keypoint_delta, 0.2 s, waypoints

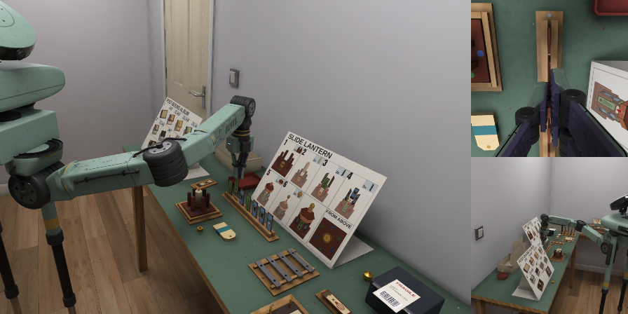R 38 488 995, 0 100 0, 86 0 51, 1. Base. Camera 1438, 2 39 92, 100 -6 0

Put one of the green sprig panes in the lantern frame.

R486456496506500499499500495 B500500500
